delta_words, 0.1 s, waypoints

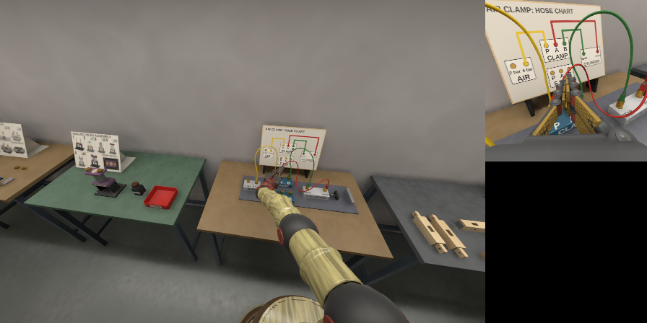R 257 755 767, 53 16 83, 84 1 -54, 0. Base. Camera 961, 0 67 74, 100 0 0

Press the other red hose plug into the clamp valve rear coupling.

R right 15 down 22 away 24 tipaway 2 ccw 8 tipright 2 B500500500
